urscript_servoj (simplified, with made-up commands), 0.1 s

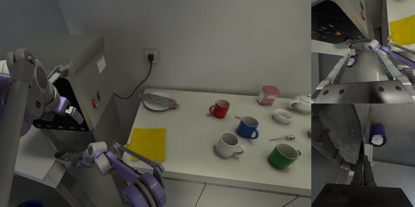R joints -46 68 119 27 57 -57, 452 483 32, 3 66 -75, -100 -3 -7, 2. L joints 22 -20 65 -1 55 155, 369 328 506, 45 22 -86, -1 -97 -25, 80. Torso joints 321. Camera 42 8 854, 77 7 -64, 9 -100 0
right: servoj([-0.8110, 1.1816, 2.0821, 0.4721, 0.9940, -0.9889])
right: rq_move(248)
left: servoj([0.3773, -0.3504, 1.1334, -0.0125, 0.9588, 2.7086])
left: rq_move(1)
set_torso([0.321])

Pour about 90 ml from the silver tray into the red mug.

right: servoj([-0.8118, 1.1796, 2.0849, 0.4673, 0.9876, -0.9767])
right: rq_move(255)
